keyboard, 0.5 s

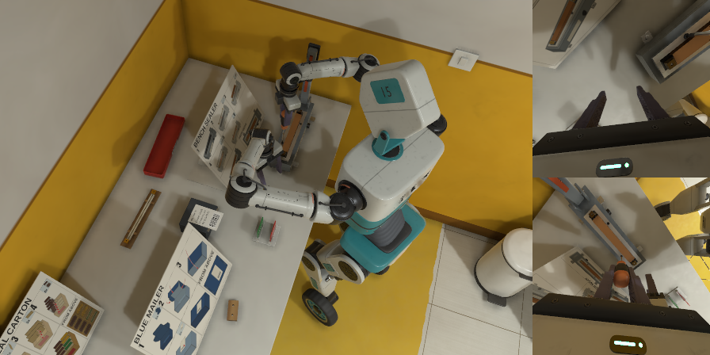R 134 1556 1155, 0 100 0, 36 0 -93, 29. L 88 1711 990, 18 98 -4, 76 -11 64, 72. Base. Camera 1788, 3 87 50, 100 -4 0

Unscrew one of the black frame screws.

R> r1 e58 x28
